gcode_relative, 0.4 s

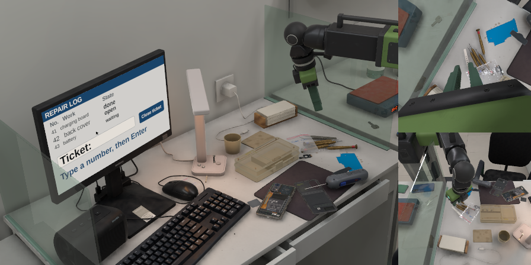R 218 -565 128, -25 16 -95, 70 71 -7, 20. Camera 1571 524 1010, -54 -68 -49, -76 64 -5

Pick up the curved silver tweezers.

G91 G1 X-0.2 Y-0.1 Z-39.8
